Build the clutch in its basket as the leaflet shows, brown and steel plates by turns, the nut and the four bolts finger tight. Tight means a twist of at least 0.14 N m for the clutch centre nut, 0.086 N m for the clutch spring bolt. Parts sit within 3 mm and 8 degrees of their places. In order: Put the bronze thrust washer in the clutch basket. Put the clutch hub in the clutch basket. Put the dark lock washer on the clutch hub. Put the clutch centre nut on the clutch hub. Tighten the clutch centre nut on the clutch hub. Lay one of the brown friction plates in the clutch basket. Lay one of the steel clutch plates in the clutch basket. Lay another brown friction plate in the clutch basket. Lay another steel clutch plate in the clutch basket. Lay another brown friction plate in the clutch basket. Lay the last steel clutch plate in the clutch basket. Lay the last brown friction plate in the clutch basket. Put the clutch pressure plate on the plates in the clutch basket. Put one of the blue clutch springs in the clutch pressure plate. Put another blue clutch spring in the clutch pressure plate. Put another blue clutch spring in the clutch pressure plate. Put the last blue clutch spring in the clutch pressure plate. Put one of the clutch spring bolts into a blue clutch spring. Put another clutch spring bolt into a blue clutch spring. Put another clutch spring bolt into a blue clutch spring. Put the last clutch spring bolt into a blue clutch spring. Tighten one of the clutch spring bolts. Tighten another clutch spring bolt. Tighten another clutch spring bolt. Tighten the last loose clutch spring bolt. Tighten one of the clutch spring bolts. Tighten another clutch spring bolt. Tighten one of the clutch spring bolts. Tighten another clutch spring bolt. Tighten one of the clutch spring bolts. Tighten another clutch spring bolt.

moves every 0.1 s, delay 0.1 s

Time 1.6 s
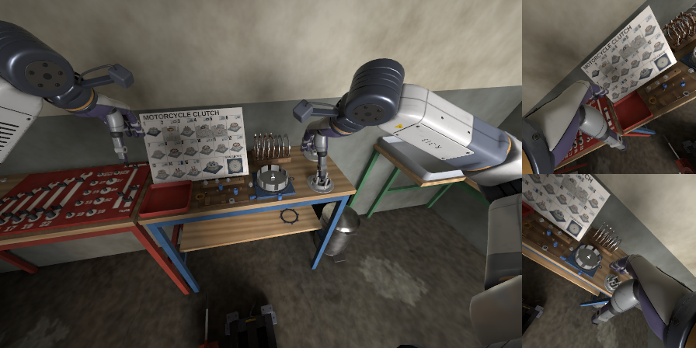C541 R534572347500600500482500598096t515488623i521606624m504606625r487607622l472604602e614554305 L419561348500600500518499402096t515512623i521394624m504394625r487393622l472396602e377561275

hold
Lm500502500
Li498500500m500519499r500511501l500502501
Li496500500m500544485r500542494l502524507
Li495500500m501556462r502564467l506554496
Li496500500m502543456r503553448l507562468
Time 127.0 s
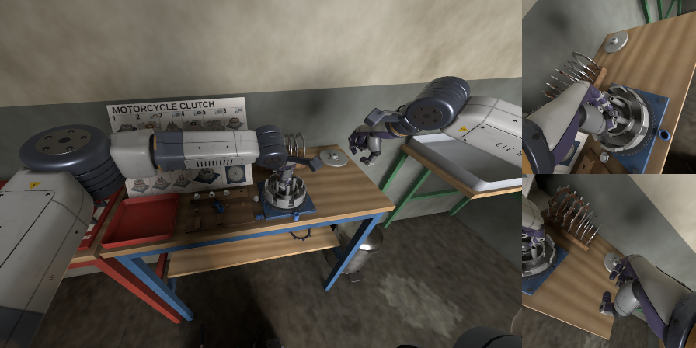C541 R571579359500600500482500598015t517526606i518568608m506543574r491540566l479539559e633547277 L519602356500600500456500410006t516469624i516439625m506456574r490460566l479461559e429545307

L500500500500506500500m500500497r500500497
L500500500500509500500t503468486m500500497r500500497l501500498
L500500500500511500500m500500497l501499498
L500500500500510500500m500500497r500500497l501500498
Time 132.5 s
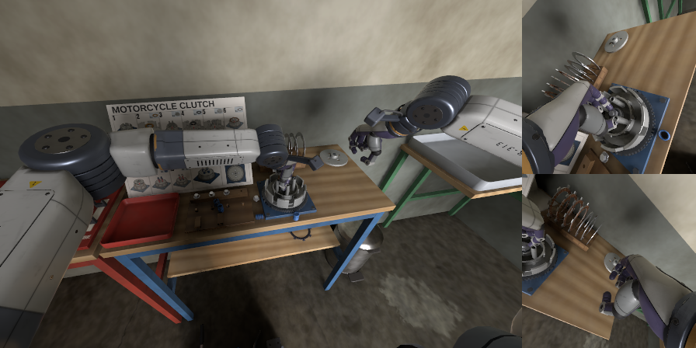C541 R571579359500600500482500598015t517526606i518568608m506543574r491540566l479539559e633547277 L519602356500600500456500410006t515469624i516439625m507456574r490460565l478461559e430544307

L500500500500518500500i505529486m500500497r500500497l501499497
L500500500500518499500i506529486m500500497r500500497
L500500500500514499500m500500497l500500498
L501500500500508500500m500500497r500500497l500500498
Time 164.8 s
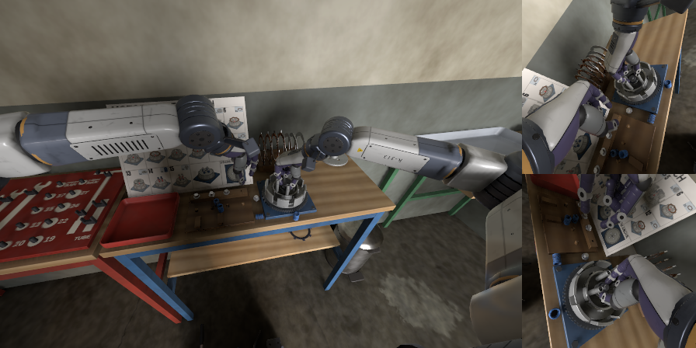C541 R520602355500600500417500556009t515529625i516562626m506543575r490540566l478539559e614556306 L490585345500600500446500416014t515473625i516433626m507456574r490460566l479461560e399535293

Rt505537482i507464480
Rt506536483m500500497r500500497
R500500500500503500500t507537483m500500497r500500497l501501497
R500499501500505500500m500500497
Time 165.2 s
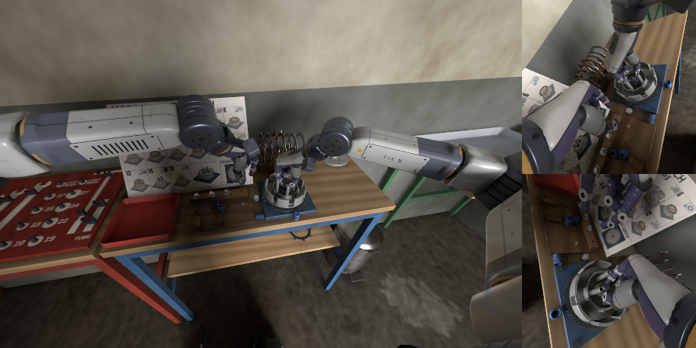C541 R519602355500600500417500556005t513532624i516560625m507544571r490540563l479539557e614556306 L490585345500600500446500416014t515473625i516433626m507456574r490460566l479461560e399535293

R500499501500507500500i507466481m500500497r500500497
R500499501500509500500t508537482m500500497r500500497l500500498
hold
Rt510537482i507466482m500500497r500501497l500500498
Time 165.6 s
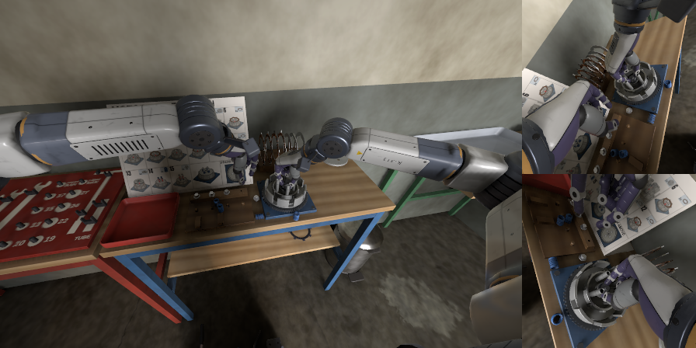C541 R519602356500600500424500565005t511532624i516559625m507544567r490540559l479540553e614555306 L490585345500600500446500416014t515473625i516433626m507456574r490460566l479461560e399535293

hold
hold
Rt511537482m500501498r499501499l500501499
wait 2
R501500501500503500500t512537482m500500499r500502499l500501499
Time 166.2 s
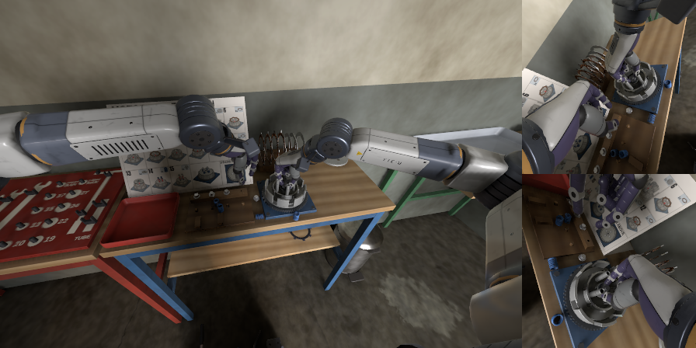C541 R519602355500600500424500565005t512531624i516559625m507545564r490541557l478541551e613555306 L490585345500600500446500416014t515473625i516433626m507456574r490460566l479461560e399535293

R501500500500505500500
R501500500500507500500
R501500501500508500500
R501499501500506500500
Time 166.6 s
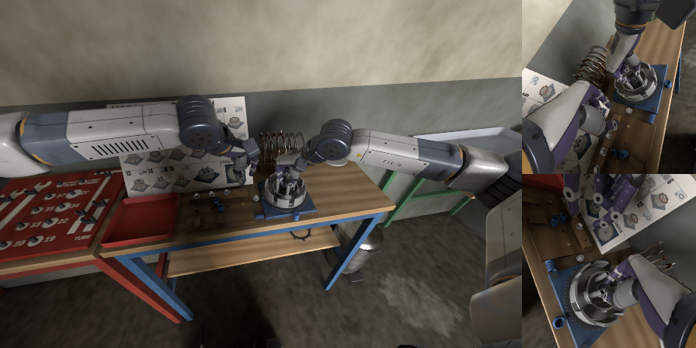C541 R519602355500600500428500570005t511531624i516560625m507545563r490543556l478542551e614555306 L490585345500600500446500416014t515473625i516433626m507456574r490460566l479461560e399535293

hold
Rt515537481i507466482
R501500501
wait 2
Rt508520493i502482493
Rt499500500i500499500
Rt500498500i500502500
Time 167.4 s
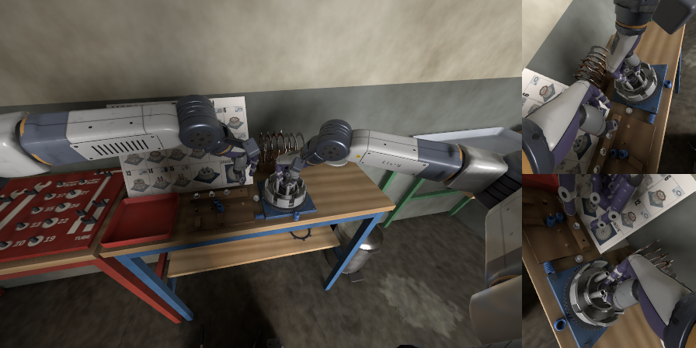C541 R519602355500600500431500572006t511531624i516560625m507545563r490543556l478542551e613555306 L490585345500600500446500416014t515473625i516433626m507456574r490460566l479461560e399535293

Rt500496500i500504500
Rt502496500i500506500m500500502r500499502l500499501
Rt503497500i499505499m500497504r500497503l501498505
Rt503499500m500499507r500498506l500499504
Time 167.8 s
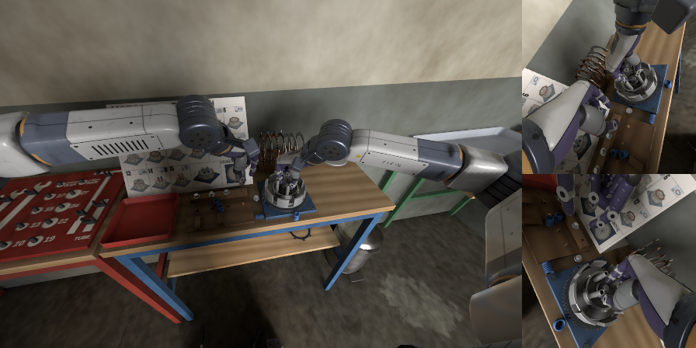C541 R520602356500600500431500572012t511527624i516564626m507545563r490543556l478542551e613555306 L490585345500600500446500416014t515473625i516433626m507456574r490460566l479461560e399535293

Rt503500500i500501500m500500506r500499504l501498504
Rt502501500m500500503l500499504
Ri500499500m500500502r500500502l501499504
Rm499500502r500500502
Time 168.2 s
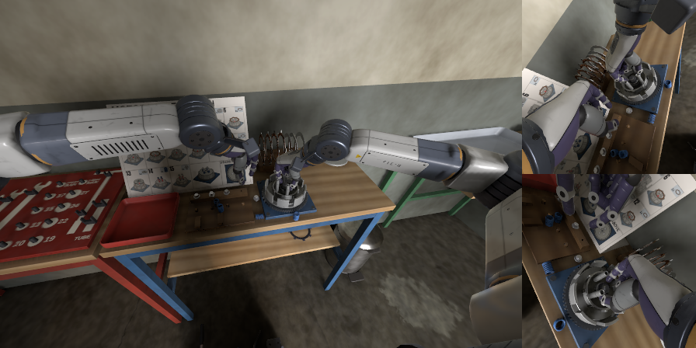C541 R520602356500600500431500573014t515526624i516568626m507543570r490541561l478539557e613555306 L490585345500600500446500416014t515473625i516433626m507456574r490460566l479461560e399535293

Rr500500502
Rm500500502r500500502l500500501
Rm500500502r500500502
Rm500500502r500500502
hold
Rm500501501
Rt500504500i500496500 L499499500t500494500i500505500
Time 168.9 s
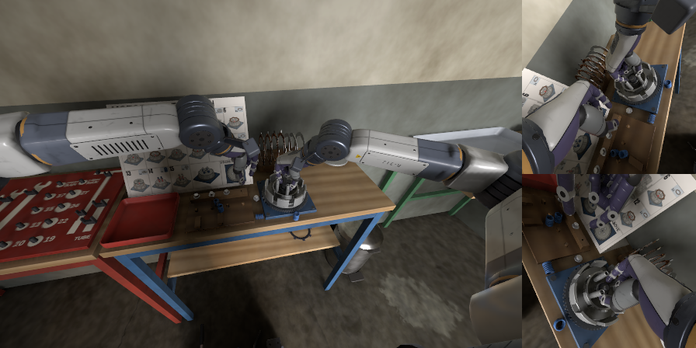C541 R520602356500600500431500572013t515527624i515567625m506543573r490541565l478539559e613555306 L490585345500600500446500416014t515473625i516433626m507456574r490460566l479461560e399535293

L494498498500499500500
L489496496500498500500t500494500i500506500
Rt500499500i500498500 L486496496500498500500t500495499i500505499r500500499
Rt501510498i501491498m500500499 L486496496500498500500t501487496i502513496m500500498r500500497l500500498
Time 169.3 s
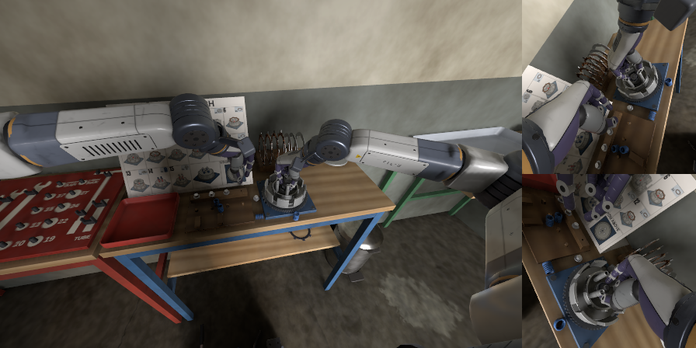C541 R520602356500600500431500572010t515528624i515564625m506544574r490541566l479539559e613555306 L486583344500600500447500415004t515467625i516439626m507456574r490460566l479461560e396534290

Rt503523492i504478492m500500497r500500497l501501498 L491498497t499500500i500501500m500500501r500499500l500501500
Rt504536484i506468483 Lt500503501r500500501l500500501
Rm500500497l501500497 Ll500500501
R500500501501499500500t503532486i504471485m500500497r500500497l500500498
